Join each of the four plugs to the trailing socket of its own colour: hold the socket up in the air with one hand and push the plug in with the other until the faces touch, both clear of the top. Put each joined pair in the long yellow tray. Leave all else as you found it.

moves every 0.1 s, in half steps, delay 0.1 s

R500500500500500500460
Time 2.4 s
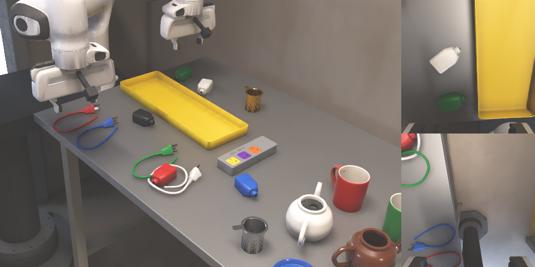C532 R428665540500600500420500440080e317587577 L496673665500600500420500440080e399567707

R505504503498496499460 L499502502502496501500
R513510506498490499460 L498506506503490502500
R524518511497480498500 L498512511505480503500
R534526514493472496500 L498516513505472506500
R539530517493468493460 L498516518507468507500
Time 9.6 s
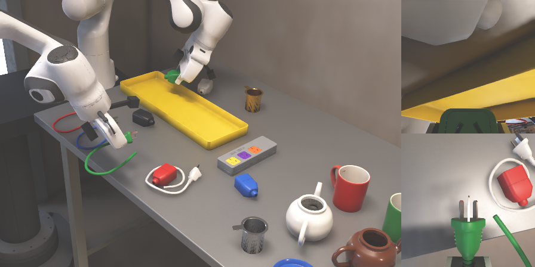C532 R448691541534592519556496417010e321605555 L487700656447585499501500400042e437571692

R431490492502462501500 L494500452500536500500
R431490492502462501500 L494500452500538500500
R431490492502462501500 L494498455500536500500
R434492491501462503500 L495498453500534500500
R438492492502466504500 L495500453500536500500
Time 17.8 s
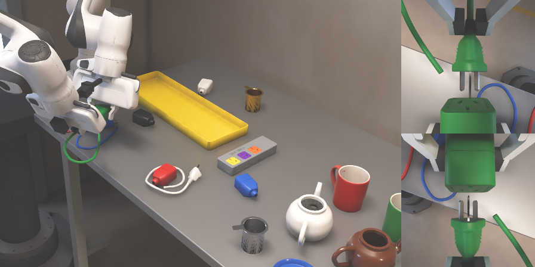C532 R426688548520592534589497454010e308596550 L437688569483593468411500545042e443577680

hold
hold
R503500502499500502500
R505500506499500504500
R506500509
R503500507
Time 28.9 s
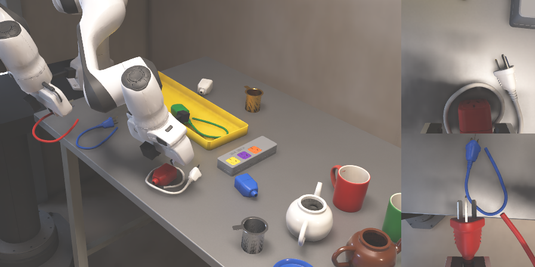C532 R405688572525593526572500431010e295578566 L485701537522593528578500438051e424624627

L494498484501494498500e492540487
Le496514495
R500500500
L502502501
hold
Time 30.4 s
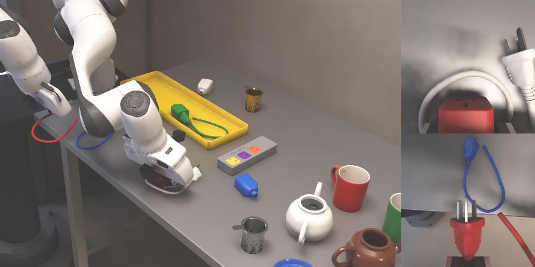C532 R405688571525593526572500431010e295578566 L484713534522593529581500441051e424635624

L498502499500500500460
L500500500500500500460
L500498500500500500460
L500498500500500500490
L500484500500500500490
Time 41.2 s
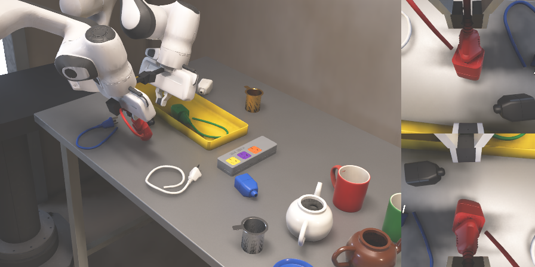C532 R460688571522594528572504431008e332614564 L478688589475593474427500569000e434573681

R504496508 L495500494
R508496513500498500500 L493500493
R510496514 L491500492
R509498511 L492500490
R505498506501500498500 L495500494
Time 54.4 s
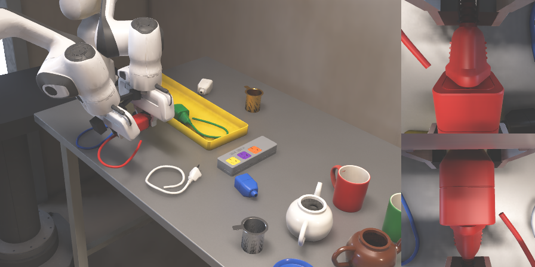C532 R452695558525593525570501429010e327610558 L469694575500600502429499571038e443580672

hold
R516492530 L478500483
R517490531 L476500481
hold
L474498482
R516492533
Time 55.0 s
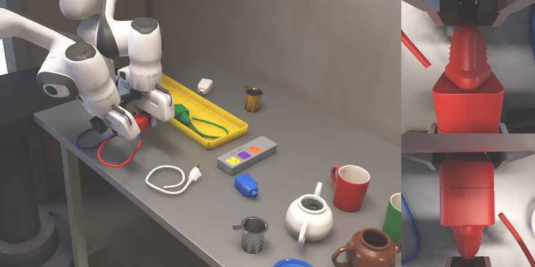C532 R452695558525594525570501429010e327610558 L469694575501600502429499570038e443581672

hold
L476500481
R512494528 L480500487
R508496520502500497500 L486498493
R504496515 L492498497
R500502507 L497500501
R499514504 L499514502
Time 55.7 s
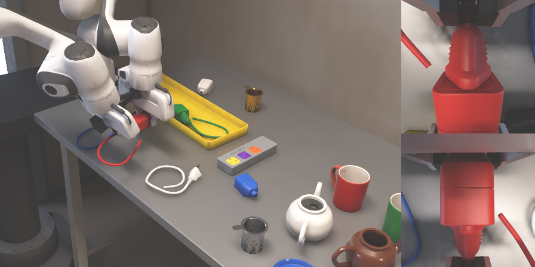C532 R452695559526593525570500428010e327610558 L469694576500600501430499571038e443580672

R501530503 L498528499
R502544501 L500544500
R502552501 L498550499
R502554501 L498554499
R502554501 L498552499
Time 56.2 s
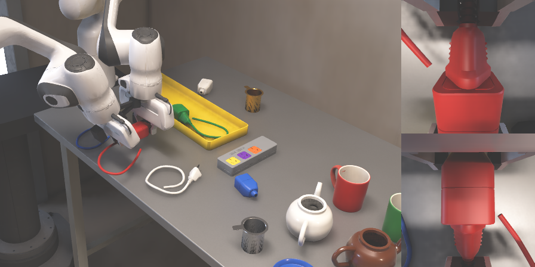C532 R452705559526593526570501429010e329616557 L469704576500600502430499571038e448585668

R501542503 L497542501
R499530502 L498528499497500501511
R500514500 L498514499
R502506501
hold
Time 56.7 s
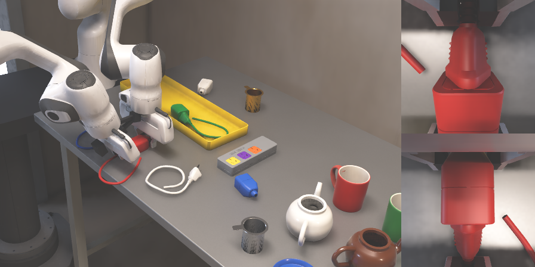C532 R452713559526593526570500429010e331620557 L469713576500600501430499571048e451589665

hold
L498500499498500503500
L496500495493500507500
L493502493488500511500e524508514
L490504490485502514500
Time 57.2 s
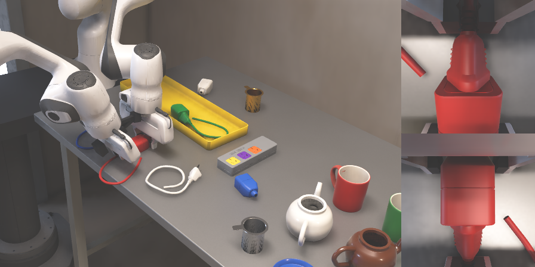C532 R452714559526593526570500429010e331620557 L468713575496600497430500571049e453589667

L490504490484500516500
L489502488484500516500
L493502493487500513500
L496502495492500509500
hold
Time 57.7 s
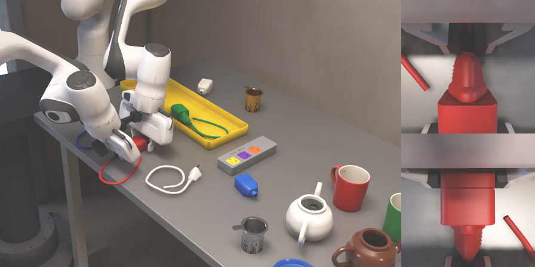C532 R452714559526593526570500428010e331620557 L465714573484597484430500572049e460592670

hold
hold
L500500500500500500460
L498500499500500500460
L498500499500500500460
L500500500
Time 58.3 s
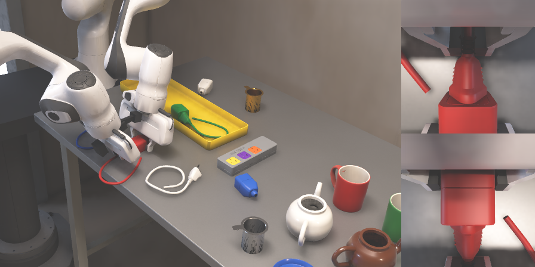C532 R452714559526593526570500428010e331620557 L465714572483597484430500572049e460593670

hold
L500500500500500500490
R498500499 L502500501500500500490
R497500498 L503500502500500500490
R496500495
L505500503
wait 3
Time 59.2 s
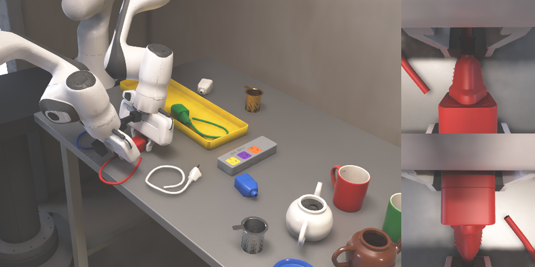C532 R452714559526593526570500429010e331619557 L465714573482597483430500572042e460593671

hold
R500500500
hold
hold
hold
R500500500
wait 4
R498500499500500500518
hold
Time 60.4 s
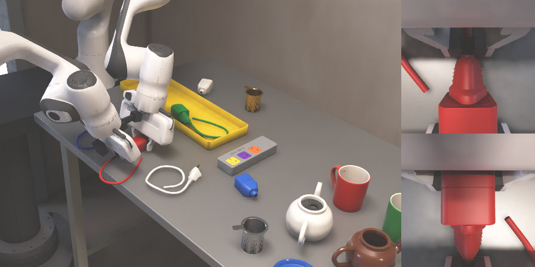C532 R452714560526593526570500428010e331620557 L465714573482597483430500572042e460593671

hold
hold
hold
hold
R498490496
R489472488
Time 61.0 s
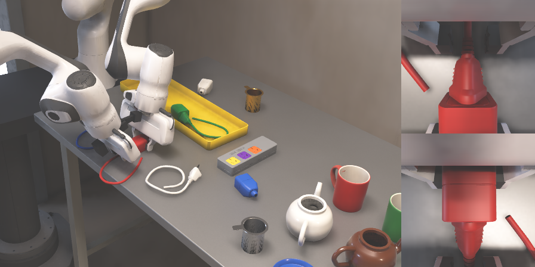C532 R451713559526593526570500429028e331619557 L466714573483597483430500572042e460592671

R475454476
R459444465
R442448453 L500490500
R426462445 L500472500
R418476442 L502448504500498500500
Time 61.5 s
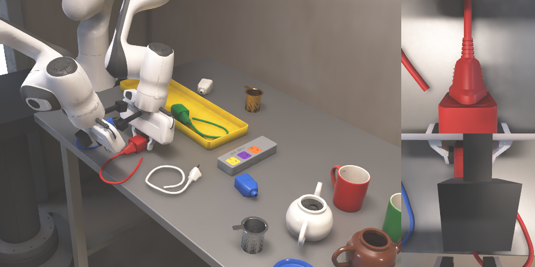C532 R439700549527593525570500428028e319605552 L466711573483597483430500572042e459591672

R420480443 L507426512500494500500
R435484453 L521426529500488500500
R454488469 L538444555502478501500
R474494482 L551466574501470503500
R488498492 L554480580500466500500
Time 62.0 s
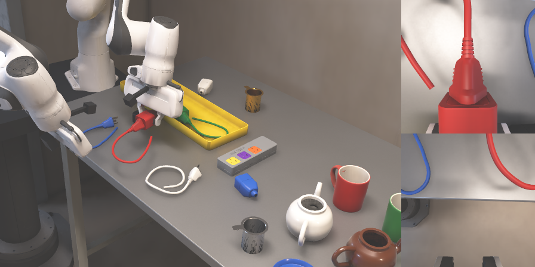C532 R423696538527593526570500428028e307596549 L473695584486597481419500559042e449579684

L556488582500464500500
L556492584502464501500
R499500502499500502500 L556490584503466499500
L556490582503466499500
L556490582503466499500
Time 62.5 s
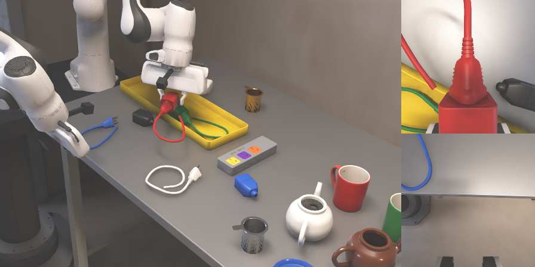C532 R423696538526593526570500428028e307596549 L489692606493597478404500529042e438572691

L557490583503466499500
L554498580503466499500
L552510576501468498500
L540534561500474500500
L522558535500486500500
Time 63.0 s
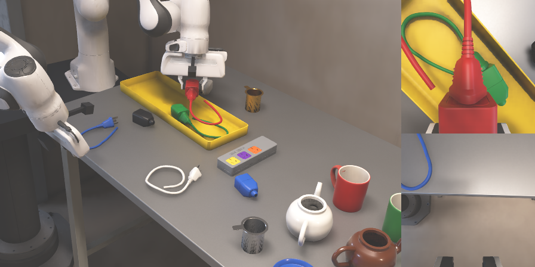C532 R423696538526593526570500428028e307596549 L503694627500597478400500499042e435571694

R503500499 L509572511
L500566500
L497552498500500500500e552526502
L497538498
L500526500500500500510
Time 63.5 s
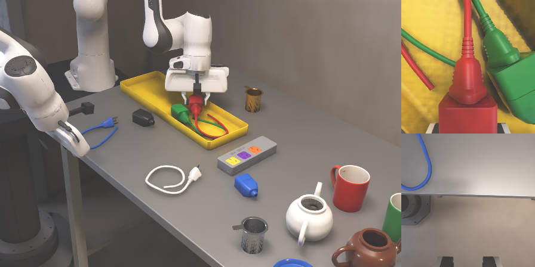C532 R423696538526593525570500428028e307596549 L504710629500598479400499497042e451578696

L498514499498500499509
L500506500
L500502500
hold
hold
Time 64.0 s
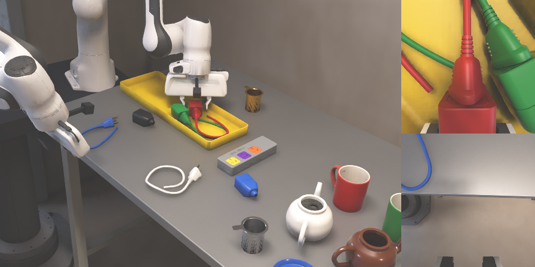C532 R423696538526593526570500428028e307596549 L504712629500598478400500497051e453579695

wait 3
R506500499498494503500 L500480500
R514502497494486505500 L500456500500498500503
R519502496490480508500 L502434504500490500500
R526504494488474511500 L502430508500482500500
R531504494485470512500 L502454511500474500500
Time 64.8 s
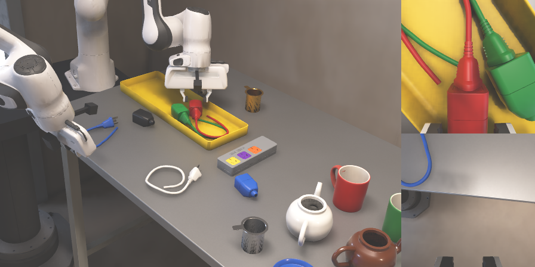C532 R427696537518596523578500437028e313600550 L504702629502597478400500491054e441573696

R534504492483470510500 L503484514500466500500
R536504493482470509500 L505500518499462502500
R533502494480470508500 L504500515499464502500
R533502491480470508500 L506502516500464500500
R534504492481470506500 L504502515498464499500
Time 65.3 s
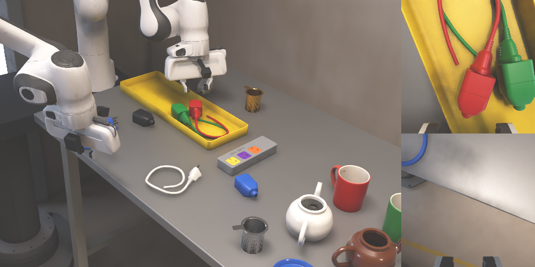C532 R436697534504599511593501463028e323610554 L505698633509597479409499460054e435571694

R536504493481470504500 L502502516498464499500
R534504492479470503500 L504502515500466500500
R534504492479470503500 L506502516500466500500
R534502492479470503500 L504502515498464499500
R536502493478470500500 L503502517499464497500
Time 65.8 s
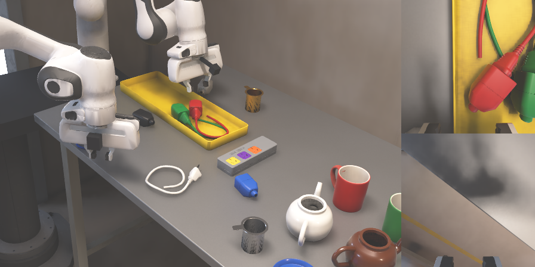C532 R445698532499600493600501491028e332619560 L506698637516597482428499430054e434570693

R536502493479468498500 L503502517499464497500
R537504491479468498500 L503504517500464500500
R537504491479470495500 L504504515500464500500
R536504493479470495500 L506502516498464499500
R536502493480470494500 L503502517498464499500
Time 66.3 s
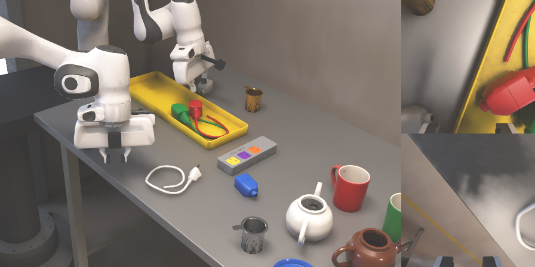C532 R455699530505597475598500521028e337626564 L507699642523597489457500410054e433570694

R539504493481470492500 L504502515498464499500
R537504491480470491500 L504502515500466500500
R536504493481468489500 L503504517500464500500
R538500494482468488500 L503504517500464500500
R537502491483470489500 L505502518500464500500
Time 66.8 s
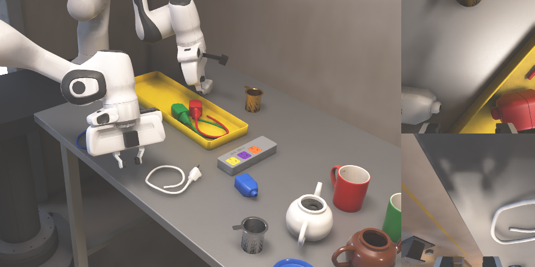C532 R465699528522590461587500549028e339631566 L508699647526596497491500400054e433570694

R537506491485470487500 L504502515499466497500
R536504493486470485500 L503502517499464497500
R532502495487472487500 L503502517500464500500
R525502495490480490500 L503502517500464500500
R516502494493488493500 L503502514501464498500
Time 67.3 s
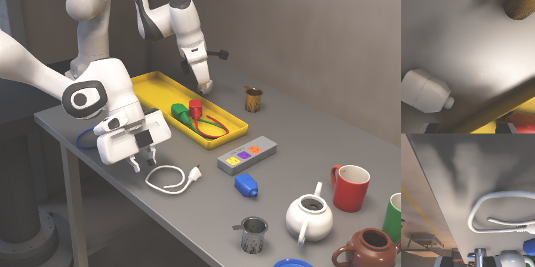C532 R474700526542581458570500571028e340638565 L509700651527596507526499403054e433570694

R508500498 L503502517501464498500
R503500499499498497500 L503502517500464500500
L503500517500466500500
L502502516503466499500
L502502516503464499500
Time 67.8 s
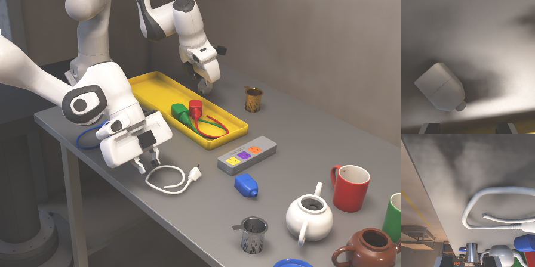C532 R476700525545579458567500574028e340639565 L510700656524596516558499418054e433570694

L502502516500464500500
L503500517500464500500
L503500517501466498500
L502502511501474498500
L500502507502482501500
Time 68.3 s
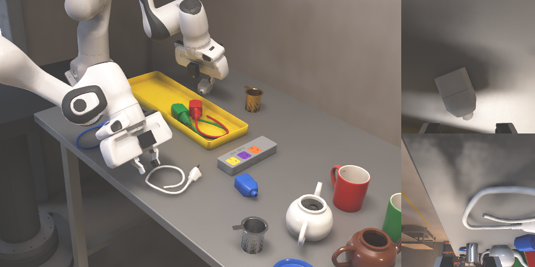C532 R476700525545579458567500574028e340639565 L511701660518595524582499442054e434570694

L501502506502486501500
L500502507500486500500
L500500507500486500500e497500491
L501502506500488500500e494500481
L502500504501488498500e493500478
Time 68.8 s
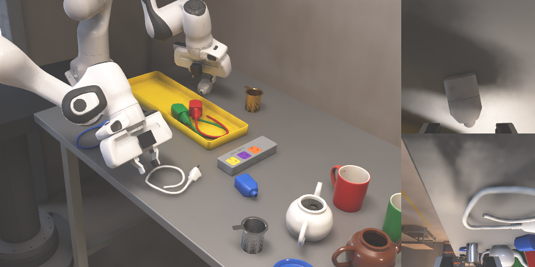C532 R476700525546579458567500574028e340639565 L511701662514595527589500455054e434570692

L501500506503488499500e492502480
L499500504502488501500e491502477
L501500506500486500500e491502477
L501500506501486498500e492502480
L501500506501488498500e492502480
